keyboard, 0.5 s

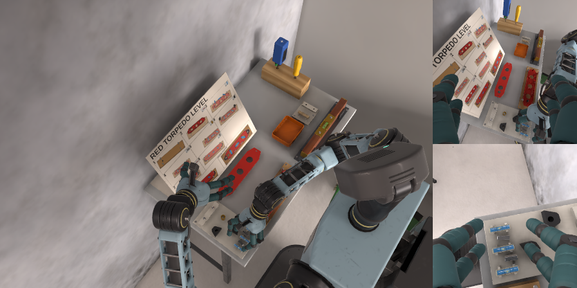R 39 1335 375, -38 86 -35, -67 0 74, 52, tips 19 -34 131, 19 34 131, -19 34 131, -19 -34 131. L -57 1024 455, 32 63 70, 93 -9 -35, 112, tips 19 66 131, 19 -66 131, -19 -66 131, -19 66 131. Base. Camera 2204, -3 88 48, 100 3 0

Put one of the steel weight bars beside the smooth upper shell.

R> a4 f6 s8 q8
